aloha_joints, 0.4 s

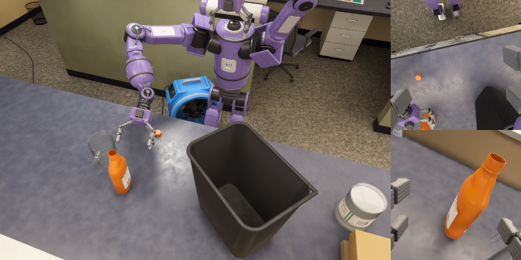R joints 102 73 -110 98 7 -29 101, 757 -252 189, 92 13 -36, 19 -97 14, 128. L joints 162 57 -102 84 -31 108 -119, 336 41 557, 0 0 -100, 0 100 0, 128. Torso joints 545. Camera 1402 260 1124, -64 -22 -73, -32 95 0
[2.833, 0.999, -1.783, 1.472, -0.542, 1.885, -2.082, 1.00, 1.787, 1.271, -1.916, 1.711, 0.124, -0.511, 1.770, 1.00, 0.545]

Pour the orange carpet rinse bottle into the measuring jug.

[2.834, 1.000, -1.783, 1.474, -0.542, 1.884, -2.081, 1.00, 1.885, 1.197, -2.073, 1.722, 0.167, -0.658, 2.000, 1.00, 0.544]
